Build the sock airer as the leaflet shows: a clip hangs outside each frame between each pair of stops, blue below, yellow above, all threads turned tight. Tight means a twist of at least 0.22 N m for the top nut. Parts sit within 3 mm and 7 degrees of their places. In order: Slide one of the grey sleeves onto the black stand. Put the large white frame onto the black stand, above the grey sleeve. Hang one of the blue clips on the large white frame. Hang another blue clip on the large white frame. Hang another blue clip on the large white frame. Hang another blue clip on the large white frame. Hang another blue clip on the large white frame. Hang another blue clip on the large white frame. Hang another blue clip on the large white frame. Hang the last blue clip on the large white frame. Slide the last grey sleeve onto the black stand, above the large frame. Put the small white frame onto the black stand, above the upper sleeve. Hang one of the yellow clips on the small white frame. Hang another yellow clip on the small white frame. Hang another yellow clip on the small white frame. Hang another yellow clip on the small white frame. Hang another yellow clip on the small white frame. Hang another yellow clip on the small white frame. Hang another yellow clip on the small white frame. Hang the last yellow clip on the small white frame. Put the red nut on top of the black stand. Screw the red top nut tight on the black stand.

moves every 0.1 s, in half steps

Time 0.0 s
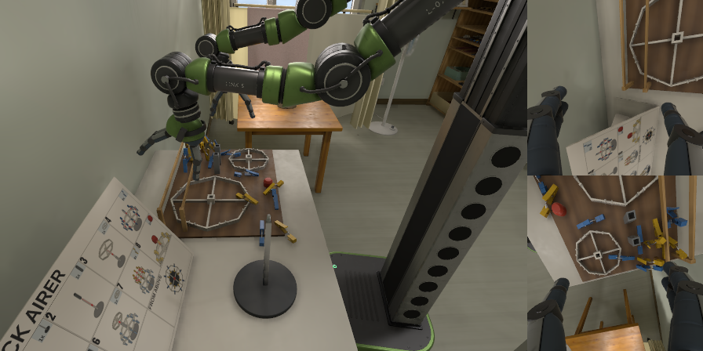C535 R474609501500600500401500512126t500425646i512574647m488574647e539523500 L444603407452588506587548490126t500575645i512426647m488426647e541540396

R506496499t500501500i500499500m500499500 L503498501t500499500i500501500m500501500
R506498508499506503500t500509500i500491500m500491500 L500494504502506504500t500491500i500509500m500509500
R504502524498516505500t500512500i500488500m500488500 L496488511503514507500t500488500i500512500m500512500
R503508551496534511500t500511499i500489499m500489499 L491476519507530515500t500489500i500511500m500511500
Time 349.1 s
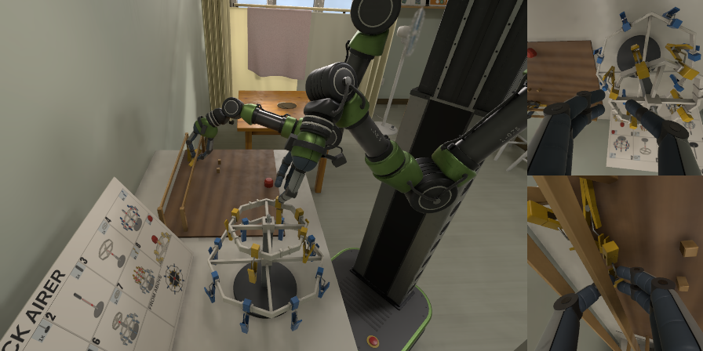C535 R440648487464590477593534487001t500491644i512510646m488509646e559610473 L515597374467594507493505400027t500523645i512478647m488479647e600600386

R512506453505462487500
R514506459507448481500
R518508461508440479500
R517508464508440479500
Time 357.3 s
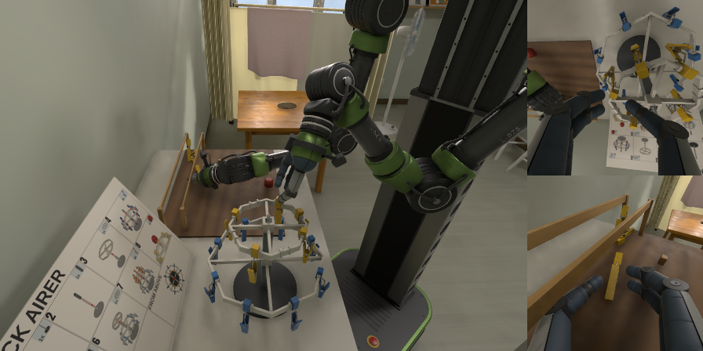C535 R448653467457547577582486555032t500475645i512523646m488524647e566611465 L515597374467594507493505400027t500523645i512478647m488479647e600600386

R491512524
R491510519
R492508517
R494504511
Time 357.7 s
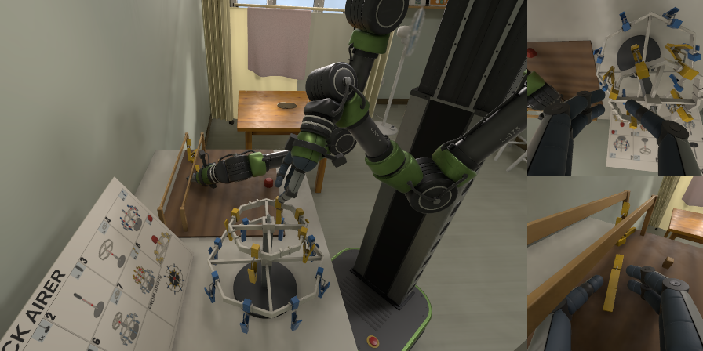C535 R446656470457547577582486555032t500475645i512523646m488524647e565611465 L515597374467594507493505400027t500523645i512478647m488479647e600600386

R499502507
hold
hold
Rt500504500i500497500m500496500
Rt500505500i500496500m500495500
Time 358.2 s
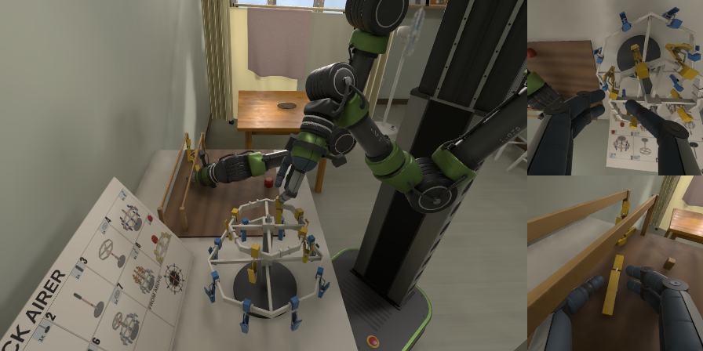C535 R445656471456547577582486555029t500477645i512522646m488522647e565611465 L515597374467594507493505400027t500523645i512478647m488479647e600600386

Rt500505500i500496500m500495500
Rt500505500i500496500m500495500
Rt500505500i500496500m500495500
Rt500505500i500496500m500495500
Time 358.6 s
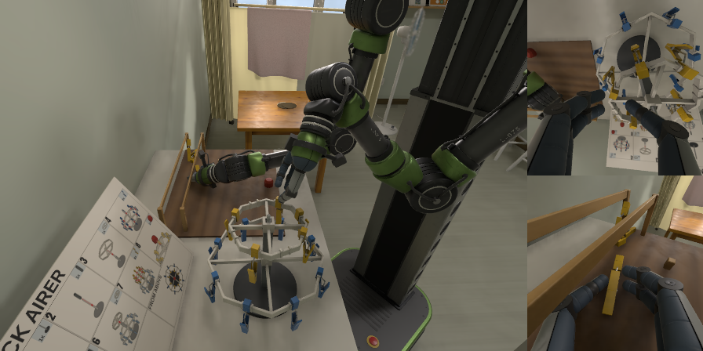C535 R445656471456547577582486555017t500483645i512517646m488517647e565611465 L515597374467594507493505400027t500523645i512478647m488479647e600600386

Rt500505500i500496500m500495500
Rt500505500i500496500m500495500
Rt500505500i500496500m500495500
Rt500505500i500495500m500494500
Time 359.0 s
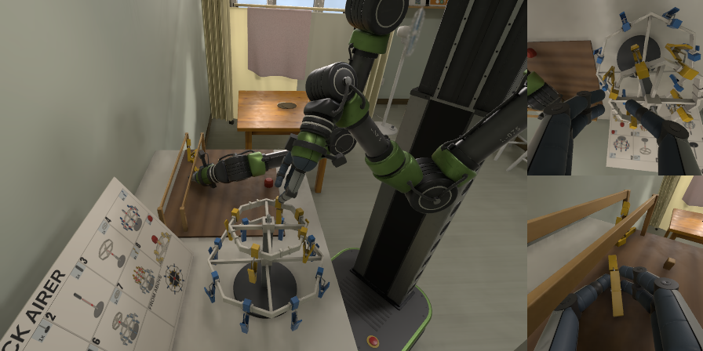C535 R445656471457547577582486555008t500488646i512514647m488512647e565611465 L515597374467594507493505400027t500523645i512478647m488479647e600600386

Rt500501500i500495500m500497500
Rt500503498i500499499m500497498
Rt500506497i500497498m500495497
Rt500510495i500495497m500492496
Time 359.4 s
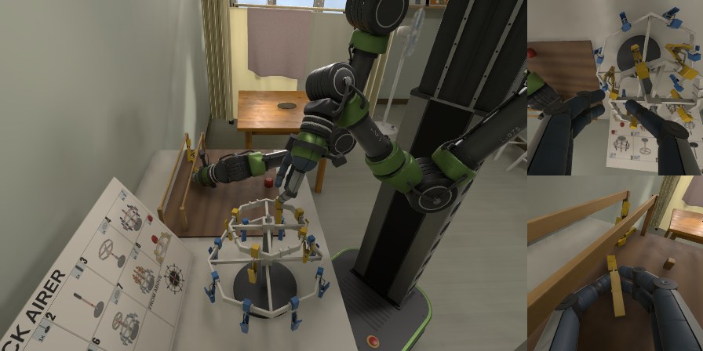C535 R445656471457547577582486555006t500489645i512513646m488512647e565611465 L515597374467594507493505400027t500523645i512478647m488479647e600600386

Rt500508497 L502496499501500502500
R505496498t500506498i500495498m500493497 L501486497499500512500
R511492495t500504499i500496499m500494498 L498472496497498523500
R518488492 L495450498501498541500
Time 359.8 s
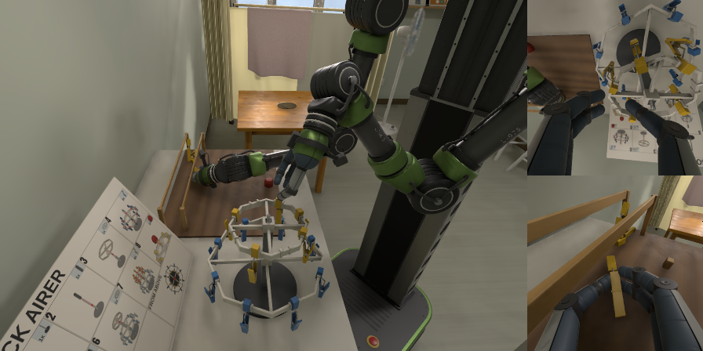C535 R446656471457547577582486555005t500490645i512513646m488511647e565611466 L514595374462592507493504400027t500523645i512478647m488479647e601600386

R526482490 L493428503505496555500
R534478487499498498500 L491414515517498562500
R536472484498498496500 L492412530530500561500
R538466483498498495500 L494418544544506555500
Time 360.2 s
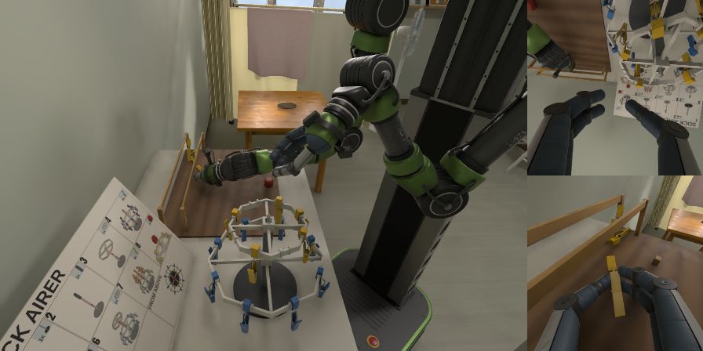C535 R451652468456548576581485556005t500489645i512513646m488511647e569612467 L511579377431570515491512401028t500523645i512478647m488479647e607603386

R536462484 L496426554555510545500
R536456482500500496500 L499438562563516533500
R536452482502500499500 L504446566567518522500
R534446483503500501500 L510452566571520512500
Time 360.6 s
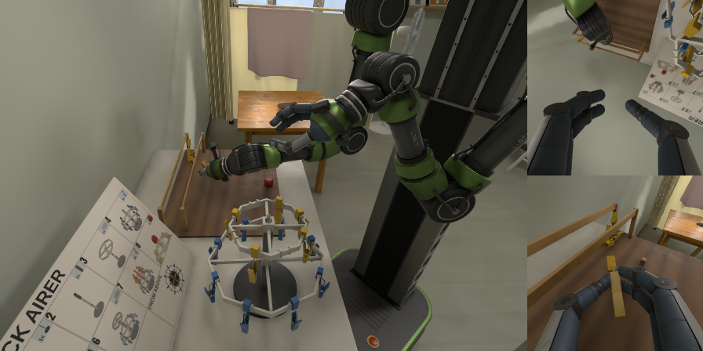C535 R457644465457549576581484557005t500489645i512513646m488511647e574612468 L510568389422545543478545413028t500523645i512478647m488479647e609605383

R534444483504502505500 L516458565571522503500
R528442479507500501500 L523462560572524494500
R523444472512496497500 L526464554571526488500
R515454460521486484500 L529468546569526482500
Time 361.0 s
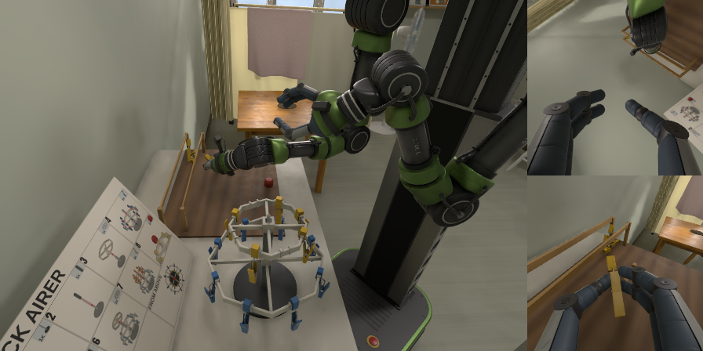C535 R462635461456545577580481557005t500489645i512513646m488511647e576612470 L514561400430523568470577443028t500523645i512478647m488479647e609604380

R508462450531476471500 L533472540569526478500
R507470442537466461500 L536474532566526472500
R506472440540460458500 L538476522564526467500
R511474442540454458500t500506498i500495498 L539480513562524463500
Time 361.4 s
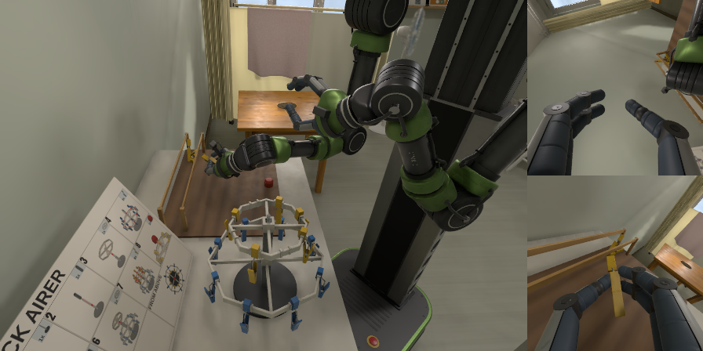C535 R463630451449538577560452564005t500489645i512512646m488511647e573612468 L520556406443503582480596482028t500523645i512478647m488479647e609604376

R512474444538448459500m500494498 L537484505562522461500
R516476447536444462500t500507497i500494497m500493497 L534492498560518458500
R517476451532440464500 L529498491558516454500
R519476454529436467500 L521508484556512453500
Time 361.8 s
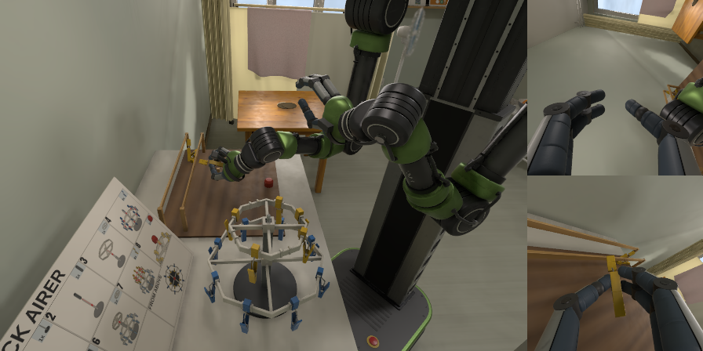C535 R465626442433536565524428565004t500490645i512512646m488511647e573612468 L525554405450486586506598519028t500523645i512478647m488479647e611605374

R520474456526434471500 L513518481555506451500
R523474459524432476500 L505534476553500448500
R524474461521430479500 L498548477550494445500
R526474464517426484500 L490566478544488443500
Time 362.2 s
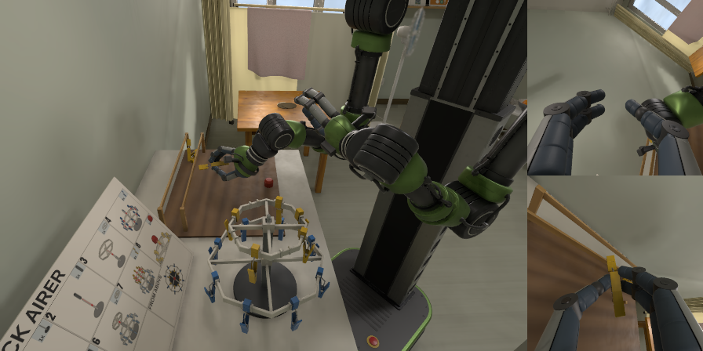C535 R468621434417540539487418555004t500490645i512512646m488511647e577612471 L526560401444477579534581548028t500523645i512478647m488479647e617607374

R526476466514424487500 L485584481540482443500
R527476468512424492500t500506498 L479604483535474441500
R528476470510424498500t500504499i500496499m500495498 L480620485530470440500
R530478473507424501500 L485632487522466442500
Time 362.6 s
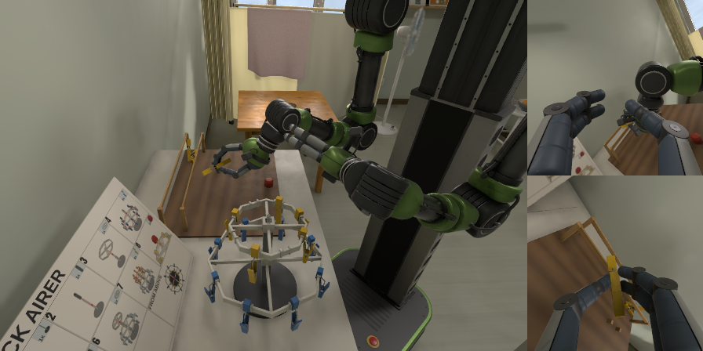C535 R472618427409542501461416537005t500489645i512512646m488511647e584611475 L521579397425485565549553569028t500523645i512478647m488479647e627610377

R530478473505424506500 L491632491516466447500
R531478475502424510500t500505498 L497612493510470458500
R531478477502424514500 L500582496505478472500
R532478479499424518500 L501548497502488484500
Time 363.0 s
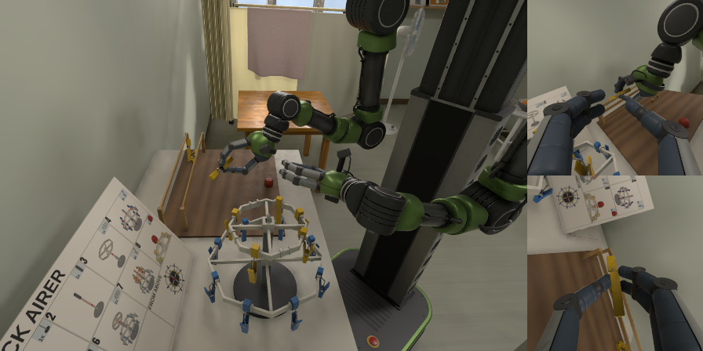C535 R478614422416537461454413516005t500490645i512512646m488511647e590610475 L520598396414501551548537580028t500523645i512478647m488479647e638611382

R533480481497424523500
R533480481494426527500
R534482483493428529500
R535482484492430532500
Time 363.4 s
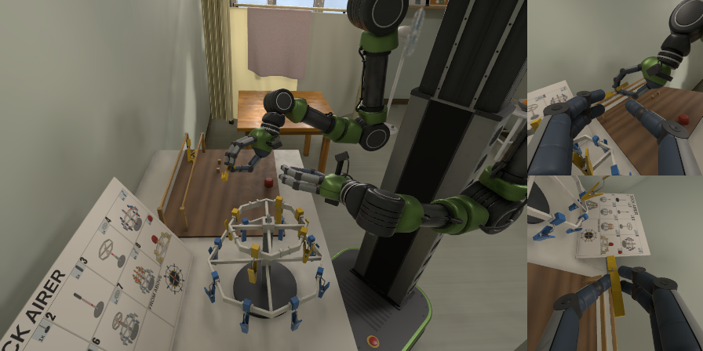C535 R484611418436524427465406500005t500490645i512512646m488511647e593610472 L520600396414503550548536580028t500523645i512478647m488479647e639612382

R535482486492432536500
R535480486489434540500
R537482485488436542500
R537482485486438546500
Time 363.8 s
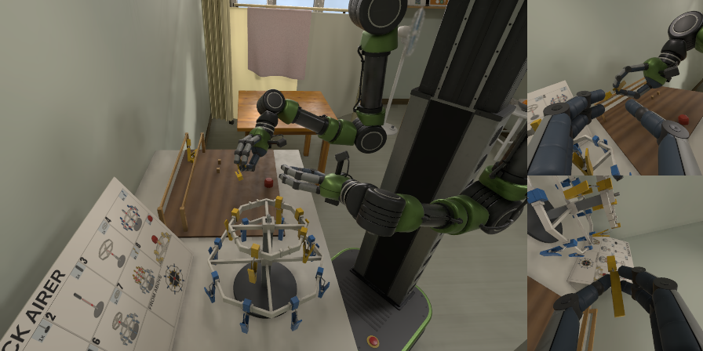C535 R489608415462509408485401496005t500490645i512512646m488511647e590611469 L520600396414503550548536580028t500523645i512478647m488479647e639612382

R538484487485440549500
R538484487484442551500
R541484488484444551500
R542482490483448554500
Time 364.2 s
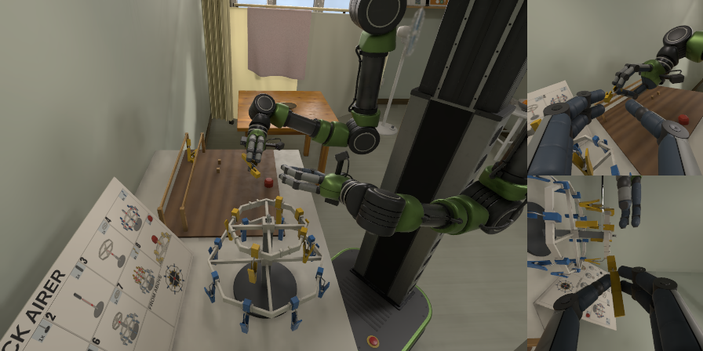C535 R497604412500492400518402508005t500490645i512512646m488511647e585611469 L520600396414503550548536580028t500523645i512478647m488479647e639612382

R541482493483452554500
R535486495486462546500
R530488498489472534500
R519494498493484519500
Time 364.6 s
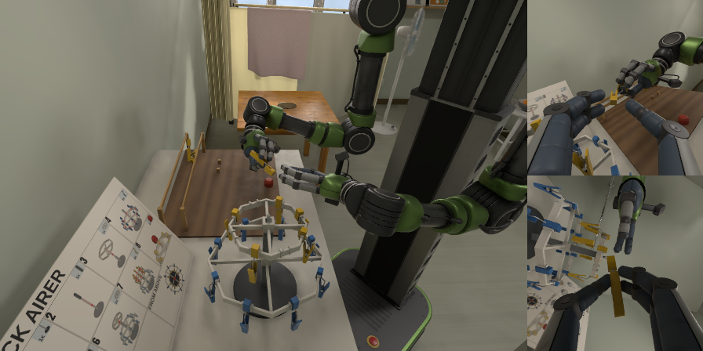C535 R503602411523487404538410521005t500490645i512512646m488511647e581612469 L520600396414503550548536580028t500523645i512478647m488479647e639612382

hold
hold
hold
L499506498505502506500
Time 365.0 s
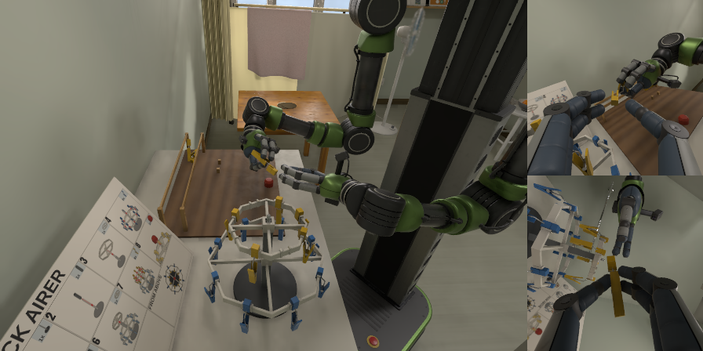C535 R504602411527487405541412524005t500490645i512512646m488511647e581612469 L520600396414502550548536580028t500523645i512478647m488479647e639612382

L497514497513508514500
L491526495522514525500
L487532495528520533500
L478528501526518532500
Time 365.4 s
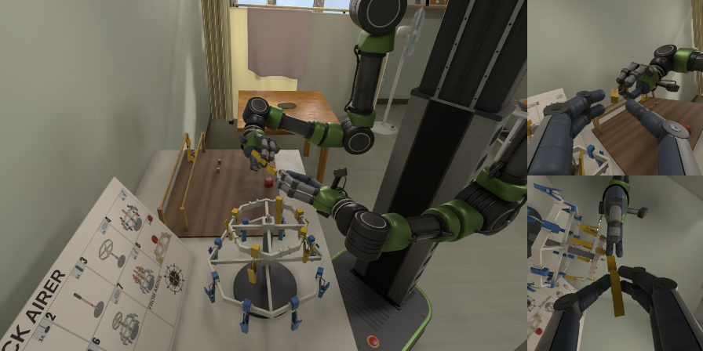C535 R504602411527487405541412524005t500490645i512512646m488511647e581612469 L518604395420483557550533580028t500523645i512478647m488479647e636611381

L475516509520512526500
L472502517511506515500
R503498503 L476494520
L481492517
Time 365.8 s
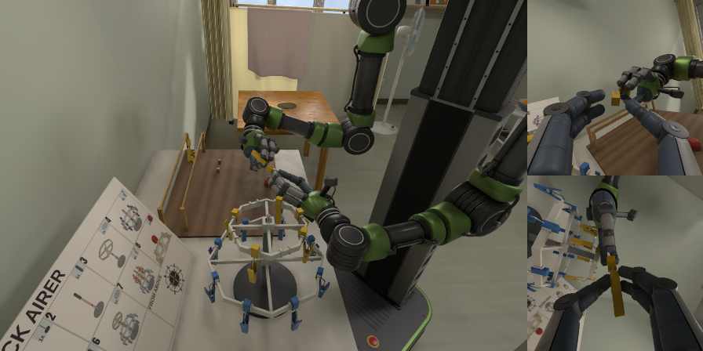C535 R504602411527487405541412524005t500490645i512512646m488511647e581612469 L513604398424471558550532581028t500523645i512478647m488479647e629610379

L488494512
hold
L499498503
hold
hold
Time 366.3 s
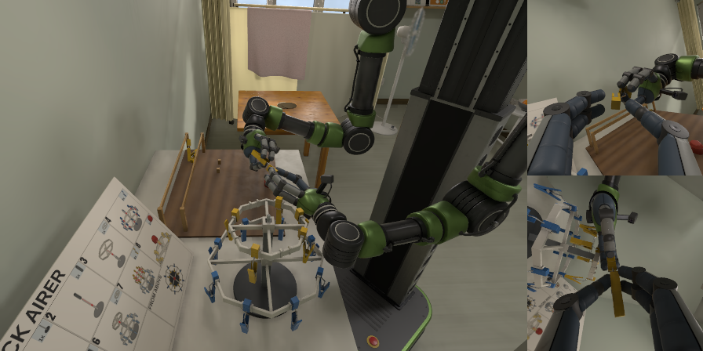C535 R504602411527487405541412524005t500490645i512512646m488511647e581612469 L512604399424472558550532581028t500523645i512478647m488479647e628610379

hold
Lt500495500i500505500m500505500
hold
Li500505500m500506500
Lt500495500i500506500m500506500
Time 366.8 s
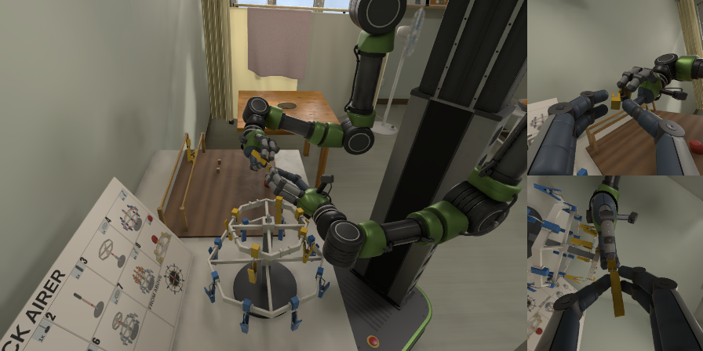C535 R504602411527487405541412524005t500490645i512512646m488511647e581612469 L512604399424472558550532581018t500518645i512483647m488484647e628610379

Li500506500m500506500
Lt500495500i500506500m500506500
Lt500495500i500506500m500506500
Lt500498500i500506500m500506500
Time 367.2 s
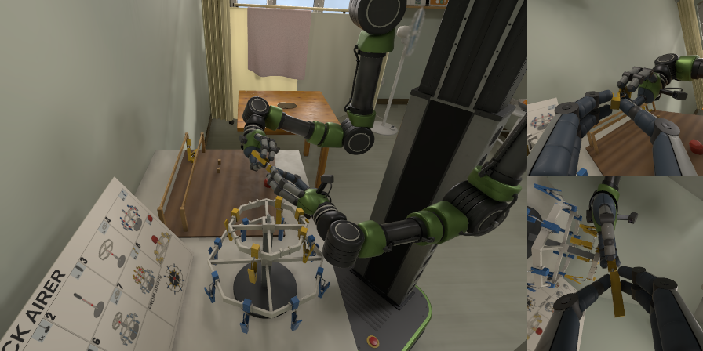C535 R504602411527487405541412524005t500490645i512512646m488511647e581612469 L512604399424472558550532581008t500514646i512488647m488489647e628610379

Li500502499m500502499
Lt500495498i500504498m500503498
Lt500491496i500506497m500505497
Lt500490496i500507497m500506497
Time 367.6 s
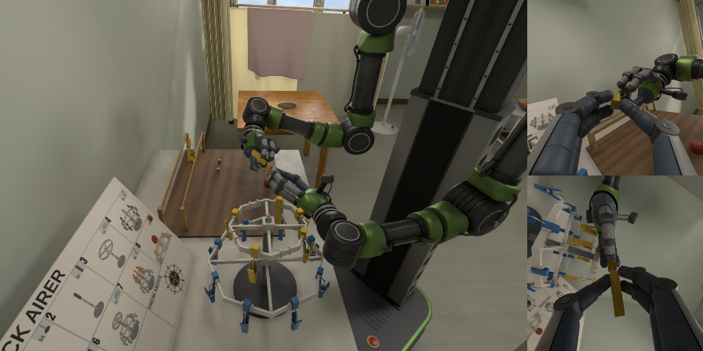C535 R504602411527487405541412524005t500490645i512512646m488511647e581612469 L512604399424472558550532581006t500513645i512489647m488491647e628610379

hold
Li500508497
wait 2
Rt500502499i500498499m500498499
Rt500501500i500500501m500499500
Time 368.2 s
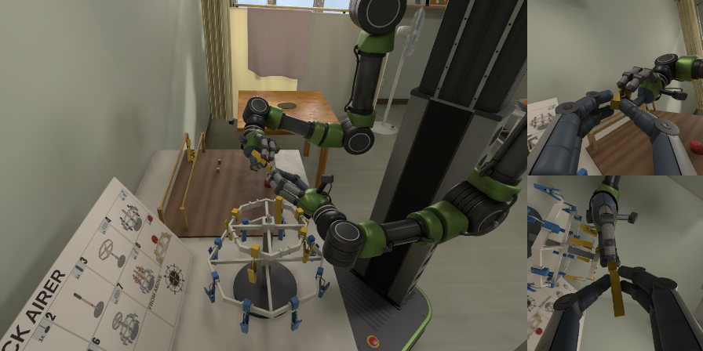C535 R504602411527487405541412524005t500489645i512512646m488511647e581612469 L512604399424472558550532581005t500513645i512489647m488492646e628610379

Rt500499500i500502500m500501500
Rt500497500i500503500m500503500
Rt500496500i500504500m500504500
Rt500491500i500508500m500508500 Li500509496m500502500
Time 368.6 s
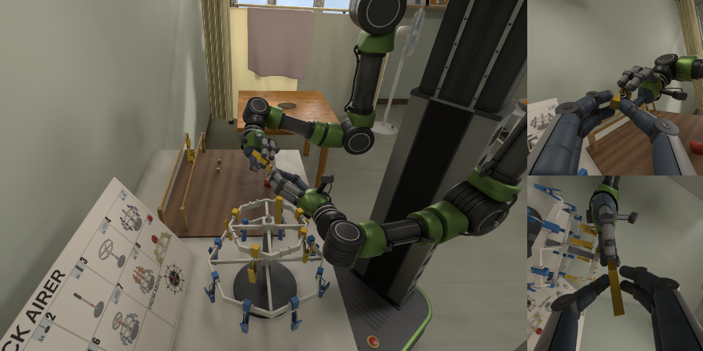C535 R504602411527487405541412524011t500486646i512515646m488514647e581612469 L512604399424472558550532581004t500512645i512489647m488494645e628610379

Rt500488500i500508500m500509500
Rt500491500
Rt500496500
hold
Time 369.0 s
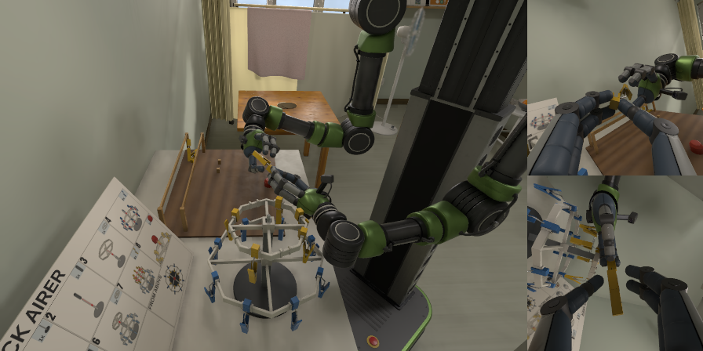C535 R504602411527487405541412524030t500475646i512523646m488523647e581612469 L512604399424472558550532581003t500512645i512488647m488494646e628610379

R501500506
R498500516
R491504535
R484508553498504496500
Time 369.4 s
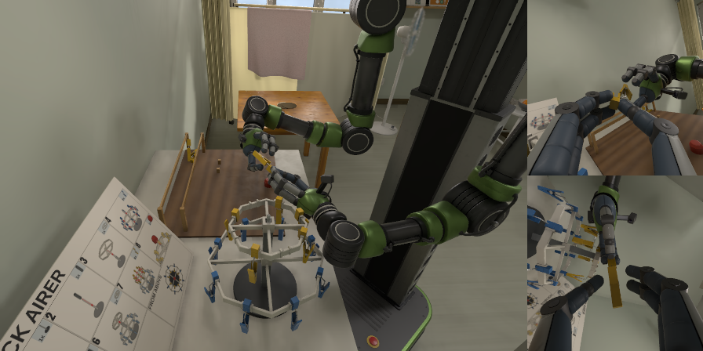C535 R503602415526487404541412523030t500475646i512523646m488523647e580612469 L512604399424472558550532581003t500512645i512488647m488494646e628610379

R477518570497510484500 L501488497497500503500
R470528579494518468500 L499468492492500510500
R462538585490526454500 L494436483479500522500
R458544587488532444500 L489406474465502535500
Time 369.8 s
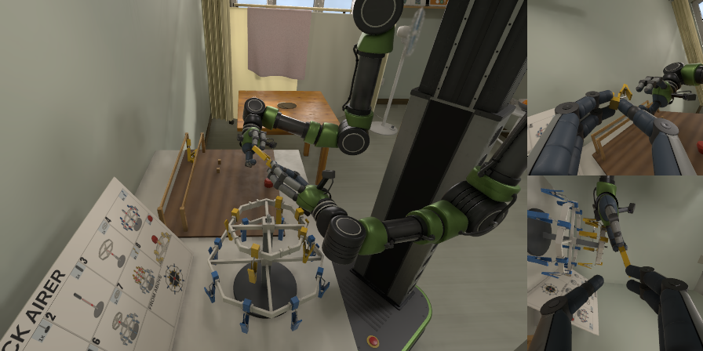C535 R498606427515481403529407523030t500475646i512523646m488523647e579612468 L511599398425471560548538579003t500512645i512488647m488494646e626610378

R453548587487536438500 L485388467454502545500
R453550587486536434500 L483386462448504550500i500510495
R453548587484536435500 L482392460447506552500
R453548587482534436500 L480400461445508553500
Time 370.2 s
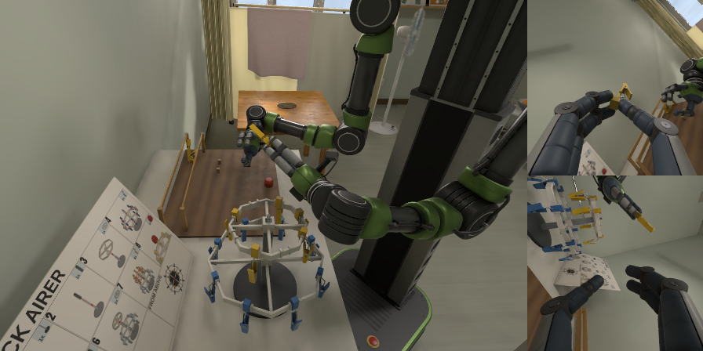C535 R487616444481472406493405530030t500475646i512523646m488523647e577612468 L508578391437470572531575559003t500511645i512489646m488494646e616606373

R453546587482534436500 L480408461445510553500
R453546587481534434500 L482416460445514553500
R452546588479534435500 L482424460444516551500
R453546585479534435500 L481430458443518550500
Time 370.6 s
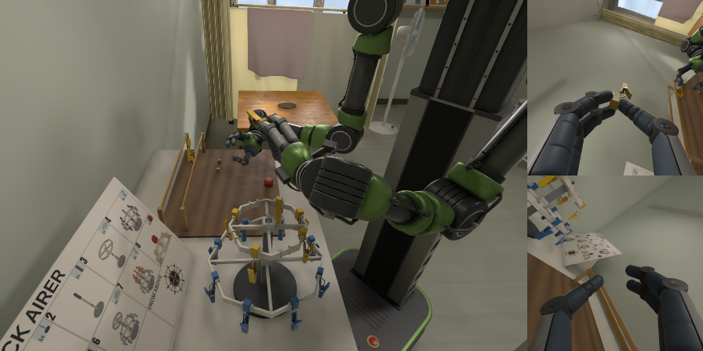C535 R479623458455474415468416543030t500475646i512523646m488523647e573612470 L505566385450477584511594532003t500511645i512489646m488494646e602599365

R451546586478534436500 L482438460443518548500
R451544586475532435500 L482446460442520546500
R452544588473532435500 L483456462443522543500
R450544588473530435500 L482462460442524541500
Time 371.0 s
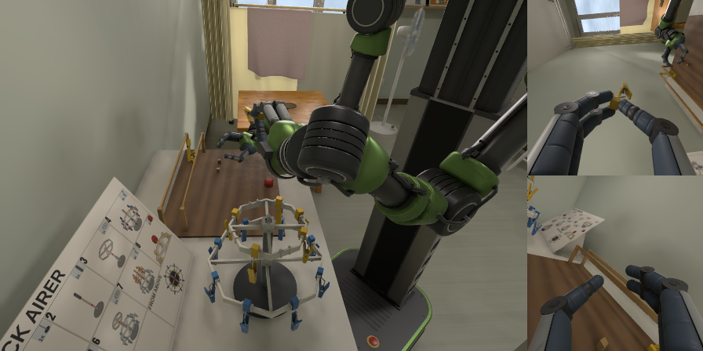C535 R468633475429487431448444564030t500475646i512523646m488523647e567611474 L501556377467499594481598494003t500511645i512489646m488494646e589588358

R450546588471530436500 L483472462441526540500
R447546587471530436500 L483480462438528539500
R447544587469530437500 L483490462438528537500
R447544587468528438500 L483496462437530535500
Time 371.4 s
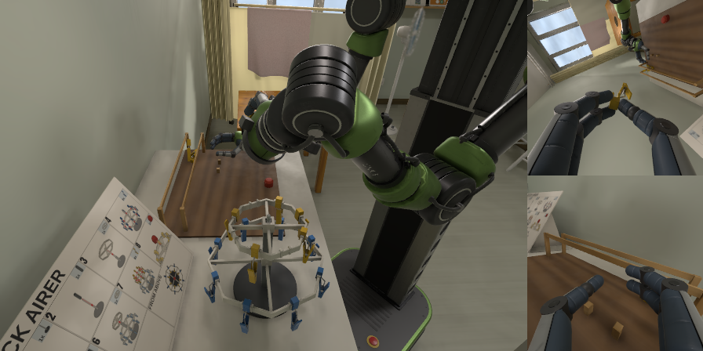C535 R460640489417504444445474579030t500475646i512523646m488523647e560610481 L498554371479524595460586469003t500511645i512489646m488494646e580577353

R455538580469524446500 L484506464437530531500
R464530562474518457500 L482516464435532527500
R479518540483512472500 L483526466435532525500
R491508519 L484534464434532523500
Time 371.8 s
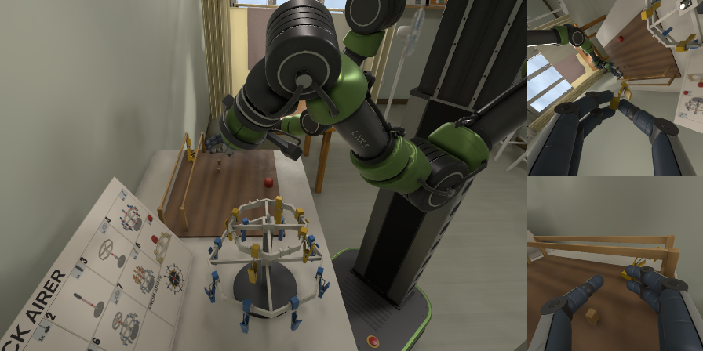C535 R452647501414519452452503588030t500475646i512523646m488523647e552607489 L494558364490560580436558449003t500511645i512489646m488494646e573569354

R499502507498504495500 L484544464433532521500
L484554465431532518500
L484564465430532514500i500511496m500501500
L483574466430532510500
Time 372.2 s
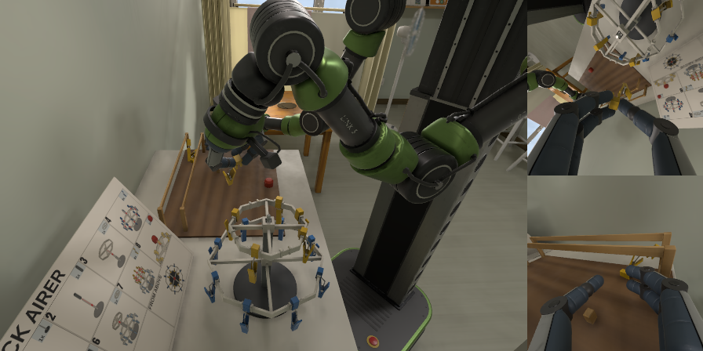C535 R452647502414520453453504588030t500475646i512523646m488523647e552607489 L491568357495586551421528445003t500511645i512489646m488494646e571569359

L483586466430532505500
L483600468429530503500
L490608472435526501500
L497608479447522500500
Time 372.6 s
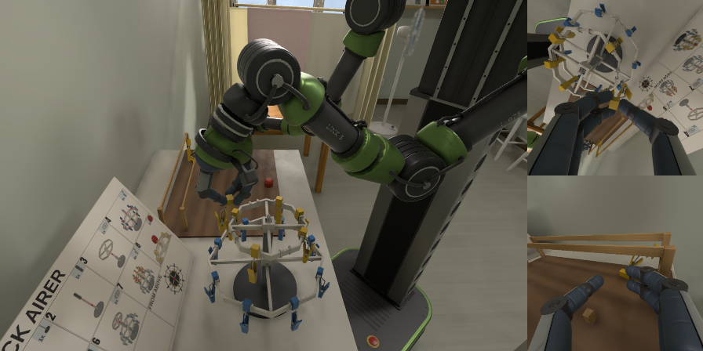C535 R452648502414520453453504588030t500475646i512523646m488523647e552607489 L488586350500599513412506453003t500511645i512489647m488494646e573575367

L506590489462514499500
L512564497480508500500
L512536503
hold
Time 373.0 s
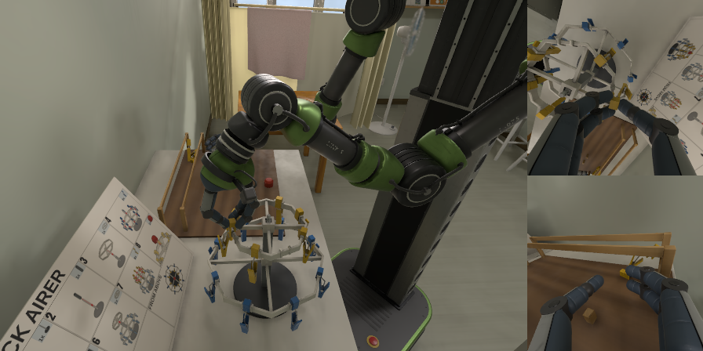C535 R452647502414520453453504588030t500475646i512523646m488523647e552607489 L489597350501600501410501457003t500511645i512489647m488494646e578582371

L505504502498500501500
hold
hold
hold
